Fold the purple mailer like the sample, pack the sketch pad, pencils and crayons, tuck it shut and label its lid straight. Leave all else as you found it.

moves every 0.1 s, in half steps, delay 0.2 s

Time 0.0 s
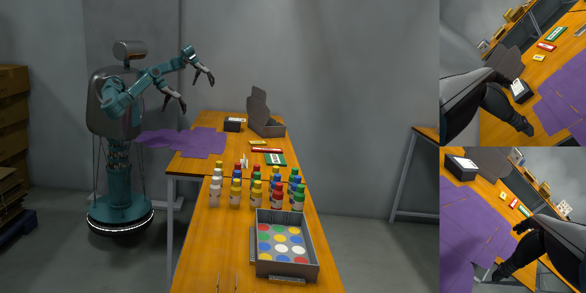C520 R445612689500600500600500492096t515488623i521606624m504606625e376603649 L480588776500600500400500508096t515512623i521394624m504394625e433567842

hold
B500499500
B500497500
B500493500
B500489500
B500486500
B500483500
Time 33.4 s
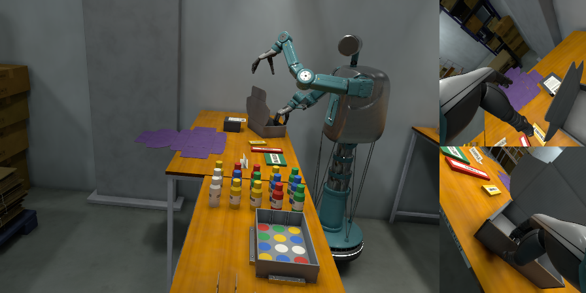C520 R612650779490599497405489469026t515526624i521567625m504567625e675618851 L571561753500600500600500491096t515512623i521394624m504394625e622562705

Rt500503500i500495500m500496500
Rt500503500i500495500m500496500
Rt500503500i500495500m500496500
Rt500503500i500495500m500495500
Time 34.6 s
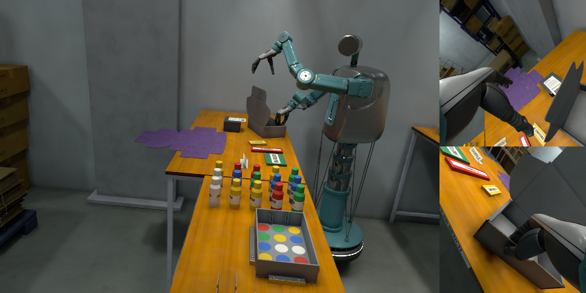C520 R612650779490599497405489469001t515537625i521553626m504552626e675618851 L571561753500600500600500491096t515512623i521394624m504394625e622562705

Rt502517493i498487495
Rt502517494m501495498
hold
hold
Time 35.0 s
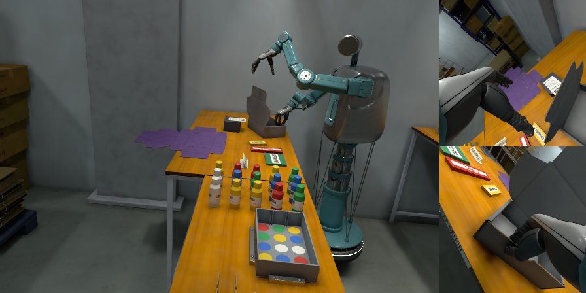C520 R612650779490599497405489469000t515538624i520550626m504551625e675618851 L571561753500600500600500491096t515512623i521394624m504394625e622562705

R495500515
R490500533
R485500554
R480500570
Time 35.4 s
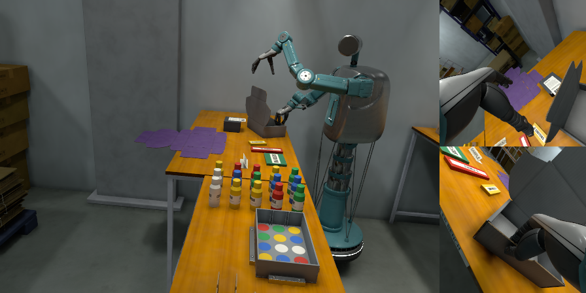C520 R611650781490599497405489469000t514538624i519550625m505551625e676618851 L571561753500600500600500491096t515512623i521394624m504394625e622562705

R477500575
R477500575
R478500577
R478500577
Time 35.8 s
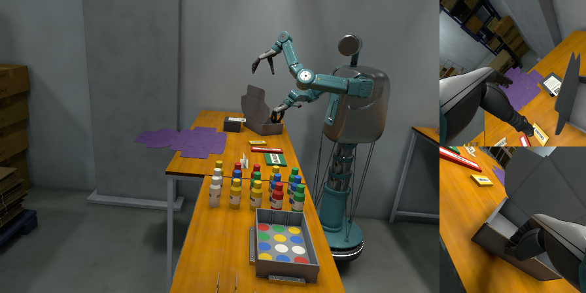C520 R607650795490599497406489469000t514538624i519550625m505552625e680612860 L571561753500600500600500491096t515512623i521394624m504394625e622562705

R478500577
R477500575m500494497
R477500575e512460525
R477500575
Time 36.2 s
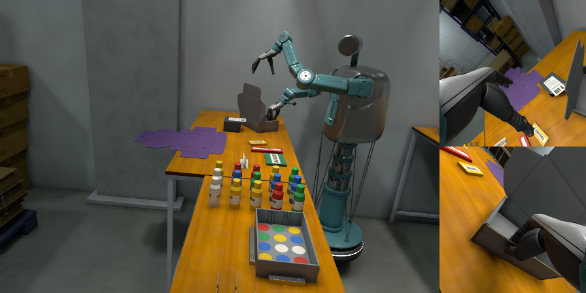C520 R602650811490599497406489469000t514538624i519550625m505552625e684604868 L571561753500600500600500491096t515512623i521394624m504394625e622562705

R478500577
R479500575
R477500575
R478500574
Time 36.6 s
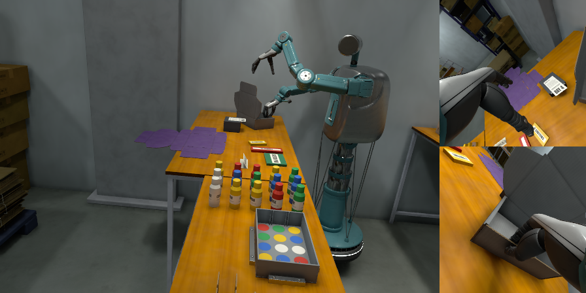C520 R597650828490599497406489469000t514538624i519549625m505552625e687596872 L571561753500600500600500491096t515512623i521394624m504394625e622562705

R478500574
R478500577
R478500577t504518493
R478500574
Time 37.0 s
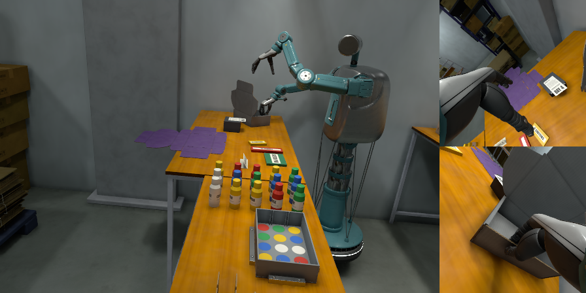C520 R592650844490599497406489469000t514538624i519549625m505552625e687592874 L571561753500600500600500491096t515512623i521394624m504394625e622562705

R483500559
R487500542
R493500522
hold
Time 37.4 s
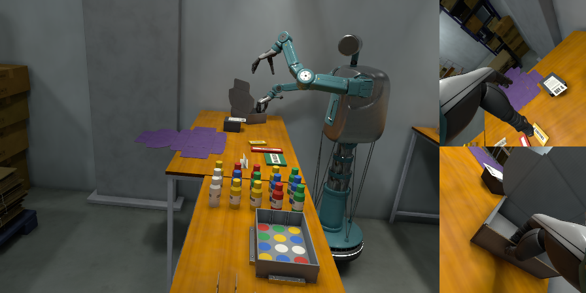C520 R588650858490599497406489469000t514538624i519549625m505552625e685591874 L571561753500600500600500491096t515512623i521394624m504394625e622562705

hold
R500500500
Rt504513495i501491496m500495497
Rt501505499i501497499m500498499
Rt500499500i500501500m500501500
Rt500499500i499502500m500501500
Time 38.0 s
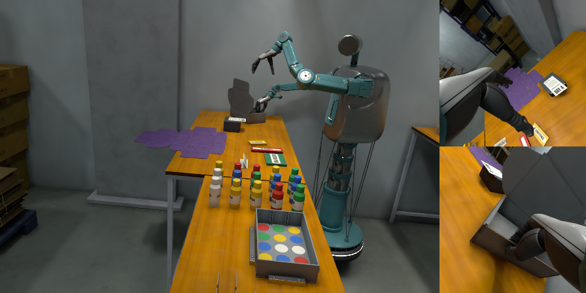C520 R587650860490599497406489469000t514537624i520549625m505552625e685592873 L571561753500600500600500491096t515512623i521394624m504394625e622562705

Rt500499500i499502500m500502500
Rt500498500i499502500m500503500
Rt500495500i499507500m500507500
Rt501489500i500515500m500512500
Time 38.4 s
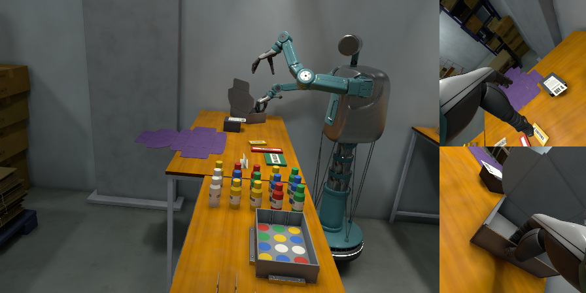C520 R587650859490599497405489469003t513535624i519552625m505554625e685592873 L571561753500600500600500491096t515512623i521394624m504394625e622562705

Rt501489500i501516500m500512500
Rt501493500i502511500m499508500
Rt501498500i502505500
hold
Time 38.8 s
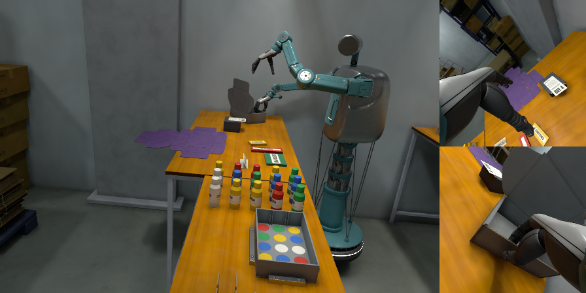C520 R587650859490599497405489469027t514525624i519567625m505567625e685592873 L571561753500600500600500491096t515512623i521394624m504394625e622562705

Rm500501500
hold
R500496500
R500480500
R500460500
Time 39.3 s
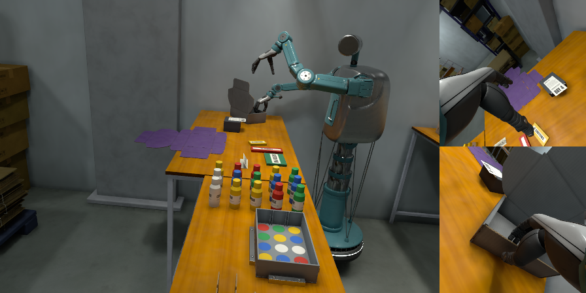C520 R587650859490599497405489469030t515524624i521569625m504569625e685592873 L571561753500600500600500491096t515512623i521394624m504394625e622562705

R500434500
R500418500
R500442500
hold
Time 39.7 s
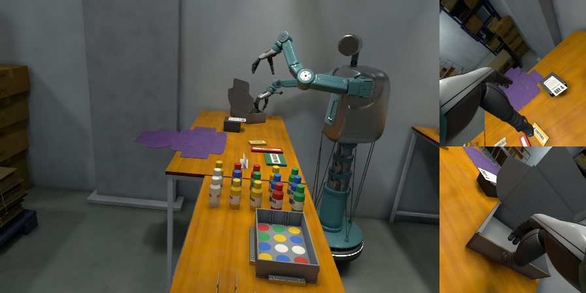C520 R587639860490599497405489469030t515524624i521569625m504569625e685589875 L571561753500600500600500491096t515512623i521394624m504394625e622562705

hold
R500500500
R502500493 L501504499500502500500t500498501i500502501m500503500
R510504461498500504500 L513528496500516500500t500496501i500505501m500505500e493528474
R521510427497502511500 L524556494500530500500m500505500e487546447
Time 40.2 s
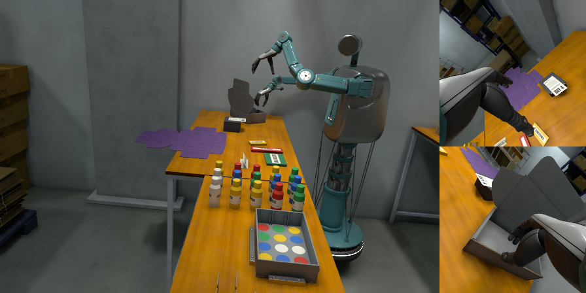C520 R587634859490599497405489469030t515524624i521569625m504569625e686586876 L571561753500600500600500491096t515512623i521394624m504394625e622562705

R527514408495502513500 L529570493500536500500t500494501i500506500m500505500e489552432
R527512405495500513500 L531570493500536500500t500494500i500505500m500505500e495548432
R526512406495500513500 L531570496501538499500t500495501i500502501m500501500e499542431
R524512413495500513500 L530570494501538499500t500488501i500507501m500504500e502536431
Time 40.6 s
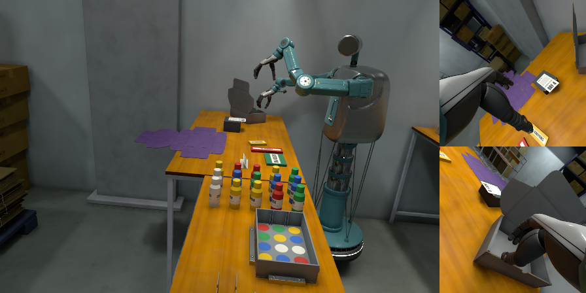C520 R591636847484599495406483470030t515524624i521569625m504569625e690586877 L575571752499600500596501474092t515507624i521401625m504399625e620570695

R514508444495500510500 L529570493500538497500t500498500i500502500m500501500e506534435
R504502480 L529570493499536499500t500493500i500505500m500503500e511542450
L530570494500536500500t500506499i500496499m500501500e516550458
L531570496501538499500m499500500
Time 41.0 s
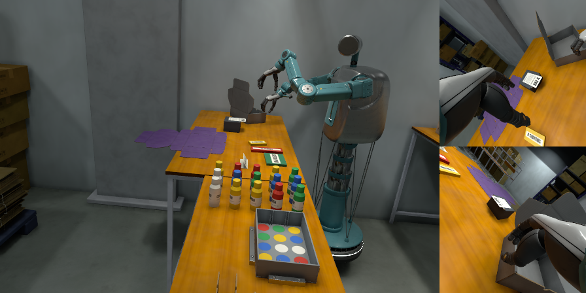C520 R595638830475597492408474471030t515524624i521569625m504569625e692590876 L582586751500600500585500448077t516497625i521407626m504403625e621579681

R500500500 L530570494501538499500m500499500
L529570493500536500500i500499500
L529570493500536500500
L530570494499538499500
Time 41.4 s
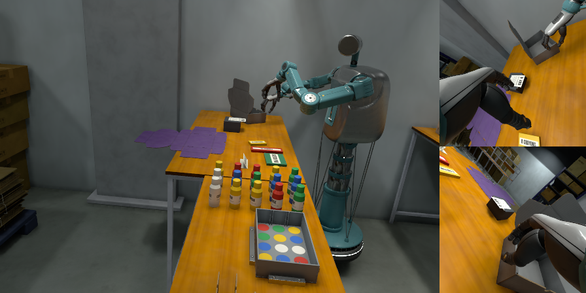C520 R595638829475596492408474471030t515524624i521569625m504569625e692590876 L588601750500600500568500427083t515502625i521404625m504404625e625590673

L530570494499538499500
L530568494500536500500
L529568493501536499500
L529570493501536499500
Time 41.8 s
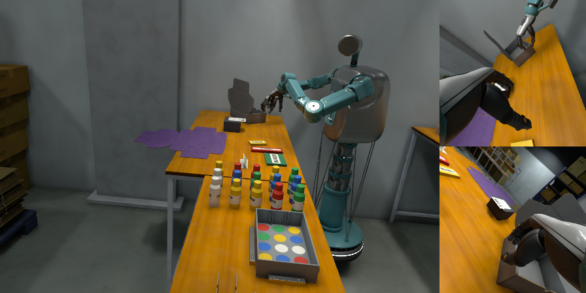C520 R595638829475596492408474471030t515524624i521569625m504569625e692590876 L595616748500600500545500411084t515503624i521404625m504403625e630598667

L530570494500536500500
L530570494500538500500
L530570494500538500500
L529566493500534500500
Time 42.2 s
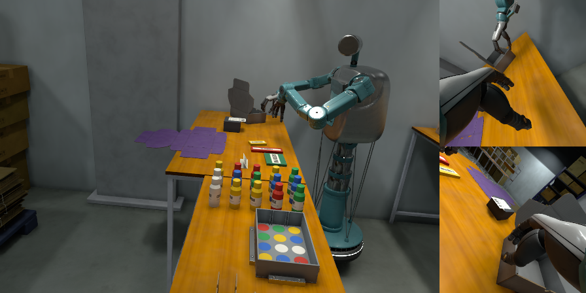C520 R595638829475596492408474471030t515524624i521569625m504569625e692590876 L601631747500600500520500402084t515503624i521404625m504403625e635605663

L517540495500520500500
hold
hold
hold
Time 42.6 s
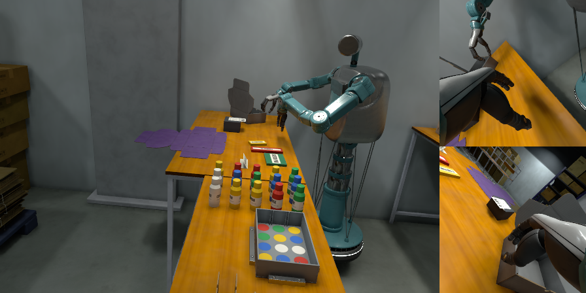C520 R595638829475597492408474471030t515524624i521569625m504569625e692590876 L607643746500600500497500400084t515503624i521404625m504403625e639609662

B501503500
B504512500
B509524500
B514535501
L499502496 B518545501
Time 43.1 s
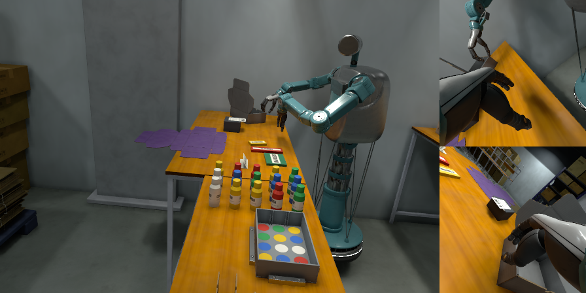C520 R595638828475596492408474471030t515524624i521569625m504569625e691590874 L606643744500600500497500400084t515503624i521404625m504403625e638609660

B521552501
B523556500
B523557500
B522555501
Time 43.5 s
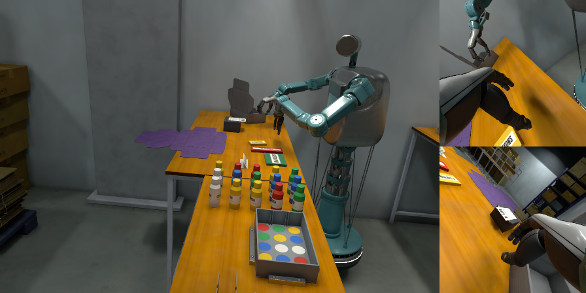C520 R585638809475596492408474471030t515524624i521569625m504569625e682590856 L597643726500600500497500400084t515503624i521404625m504403625e629609642

L500500500500502500500 B520551501
B517544501
B514535500
B510524500
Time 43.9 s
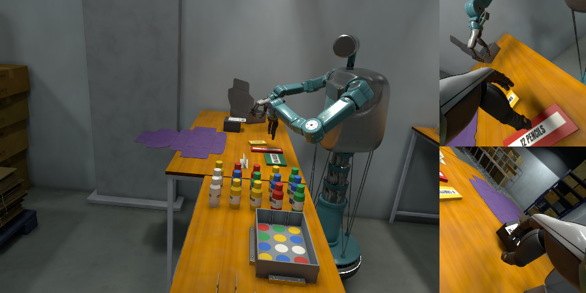C520 R573638785475597492408474471030t515524624i521569625m504569625e670590832 L585643702500600500497500400084t515503624i521404625m504403625e617609618

B505512500
hold
hold
hold
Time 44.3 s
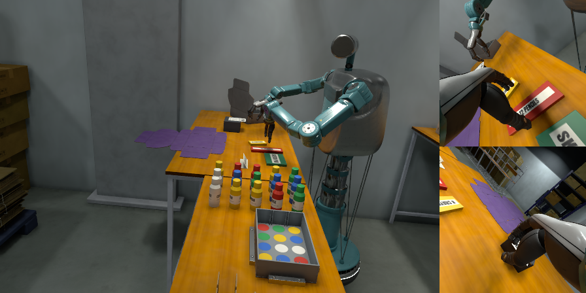C520 R567638774475597492408474471030t515524624i521569625m504569625e664590821 L579643690500600501497501400084t515503624i521404625m504403625e611609607

hold
hold
hold
L500506500
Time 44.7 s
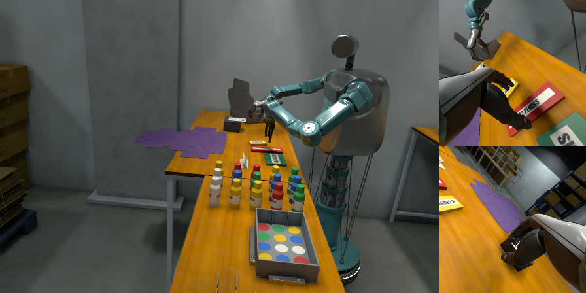C520 R567638775475596492408474471030t515524624i521569625m504569625e664590822 L579643691500600500497500400084t515503624i521404625m504403625e612609607

L499534499
L497564494
L496570496
L497562497
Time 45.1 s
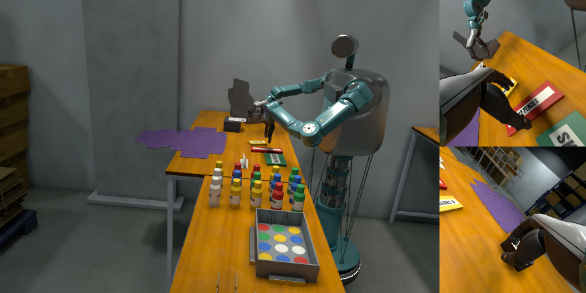C520 R567638774475596492408474471030t515524624i521569625m504569625e664590822 L579646691500600500496500400084t515503624i521404625m504403625e612610607

L499546499
L501530499
L500514500
L500504500
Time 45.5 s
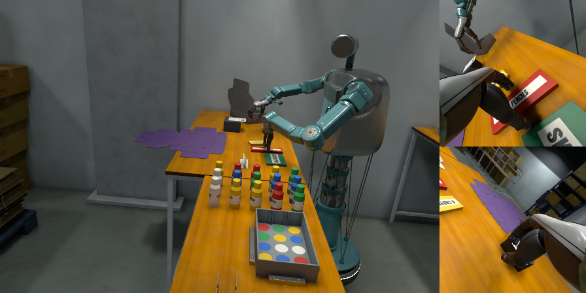C520 R567638774475597492408474471030t515524624i521569625m504569625e664590822 L579659690500600500496500400084t515503624i521404625m504403625e616615608

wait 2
Lt500494500i500505500m500506500
Lt500489500i500511500m500511500
Lt500488500i500511500m500512500
Lt500489500i500511500m500512500
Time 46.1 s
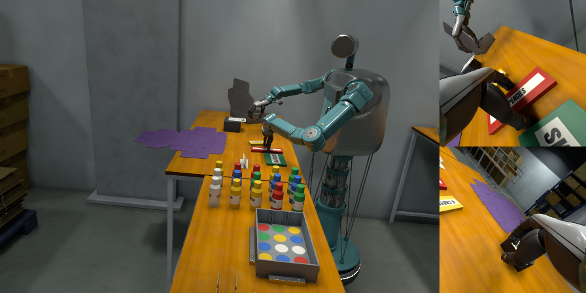C520 R567638774475596492408474471030t515524624i521569625m504569625e664590822 L579661690500600501496501400082t515502624i521405626m504404625e616615608

Lt500489500i500510500m500511500
Lt500498500i500502500m500501500
Lt500494500i500504500m500501500
Lt500490499i500505499m500502499
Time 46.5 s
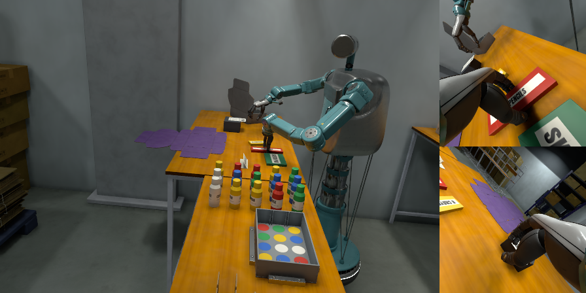C520 R567638774475596492408474471030t515524624i521569625m504569625e664590822 L579661690500600500497500400054t515489625i521419626m504419625e616615608

hold
Lt500489499i500507499m500504499
Li500508500m500504500
hold
L500502500500500500500t501489499m500504500
L500488500
L500462500
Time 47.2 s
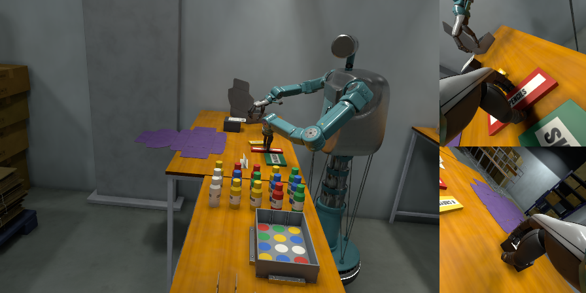C520 R567638774475596492408474471030t515524624i521569625m504569625e664590822 L579661690500600500497500400051t515487624i521421626m504420625e616615608

L499430501
L500406500
L498418474
L499460431
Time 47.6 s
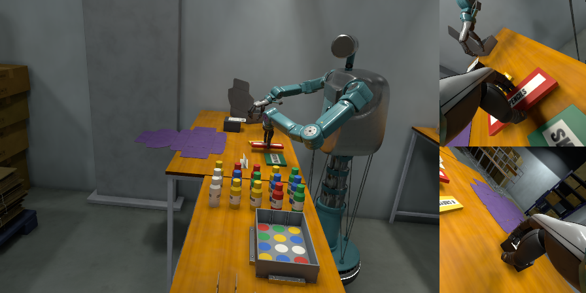C520 R567638774475596492408474471030t515524624i521569625m504569625e664590822 L579651690500600500497500400051t515487624i521421626m504420625e614613607

L498494397
L497506387
L497506387
L498506388
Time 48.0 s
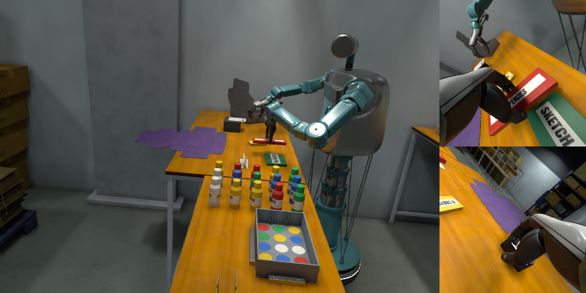C520 R567638774475596492408474471030t515524624i521569625m504569625e664590822 L578643674500600500497500400051t515487624i521421626m504420625e616608597

L498506388
L498506388
L496506388
L497506389
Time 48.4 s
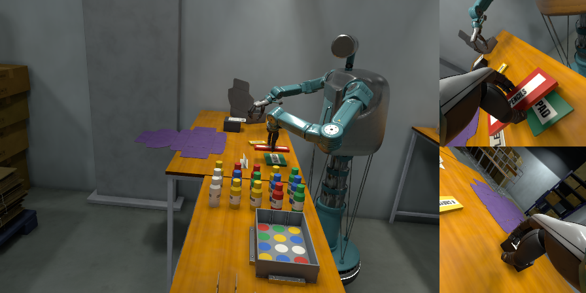C520 R567638774475596492408474471030t515524624i521569625m504569625e664590822 L578644650500600500497500400051t515487624i521421626m504420625e626603581

L498506388
L498506388
L497504413
L499502457
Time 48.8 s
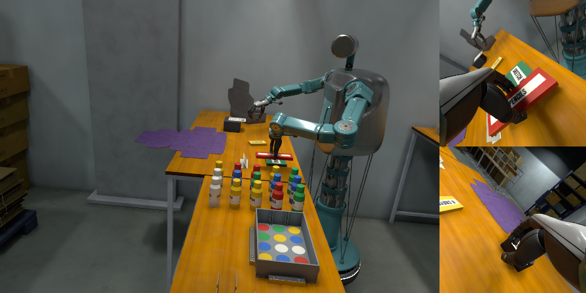C520 R567638774475596492408474471030t515524624i521569625m504569625e664590822 L578645626500600500497500400051t515487624i521421626m504420625e635597571

hold
hold
L499500501
L499524501
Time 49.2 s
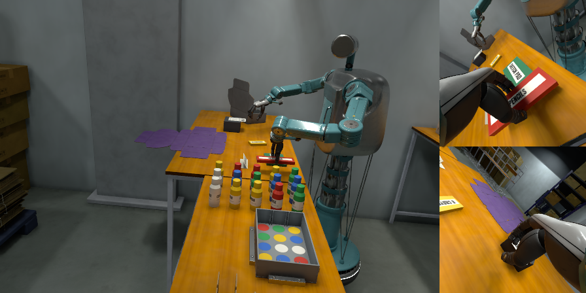C520 R567638774475597492408474471030t515524624i521569625m504569625e664590822 L578646618500600500497500400051t515487624i521421626m504420625e639594568

L500568500e498520510
L500584500
L500560500
L500530500
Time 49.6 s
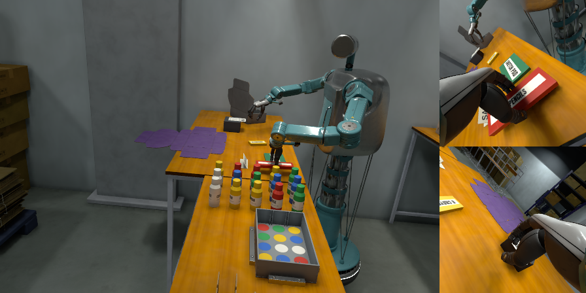C520 R567638774475597492408474471030t515524624i521569625m504569625e664590822 L578655618500600500497500400051t515487624i521421626m504420625e638596569

hold
L500502500
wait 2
Lt501494500i500503500m500502500
Lt500501500i500501500m500501500
Li500499500m500499500
Lt500501500i500498500m500498500
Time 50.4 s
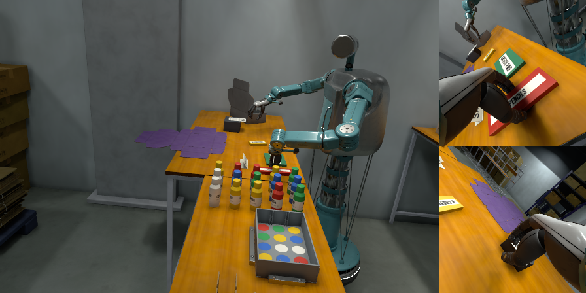C520 R567638774475596492408474471030t515524624i521569625m504569625e664590822 L577661618500600500497500400052t515488625i521421626m504420625e638599570

Lt500501500i500497500m500497500
Lt500502500i500496500m500496500
Lt500508500i500489500m500490500
Lt500508500i500486500m500487500
Li500487499m500488500
Li500497499m500492499
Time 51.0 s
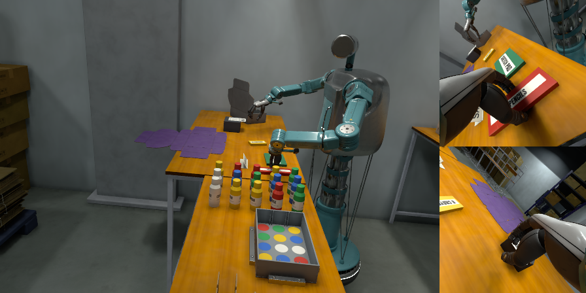C520 R567638774475596492408474471030t515524624i521569625m504569625e664590822 L577661618500600500497500400061t515492625i521416626m504415625e638599570

Li500502500
L500500500i500504500
L500488500m500504501
L500470500m500505501
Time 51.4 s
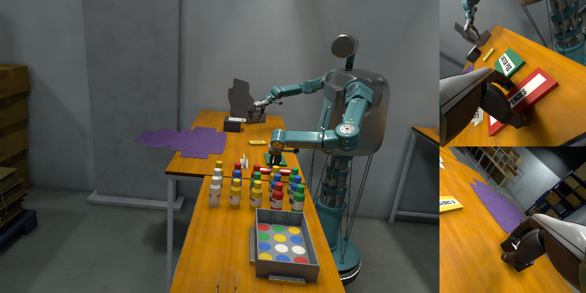C520 R567638774475597492408474471030t515524624i521569625m504569625e664590822 L577661618500600500497500400078t515498625i521406625m504403625e638599570

L500448500
L500424500m500502500
L500432500
L500466500
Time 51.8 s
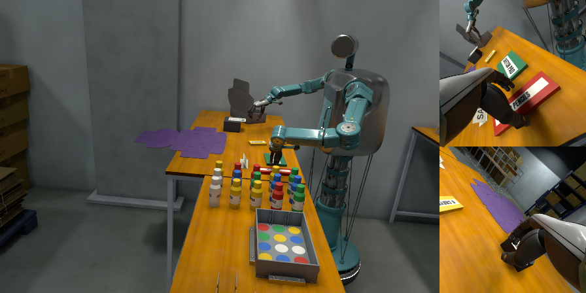C520 R567638774475596492408474471030t515524624i521569625m504569625e664590822 L578655618500600500497500400075t515498625i521409625m504407625e638597569

L500492500
hold
hold
L496500544500496500500t500504500i500496500m500497500
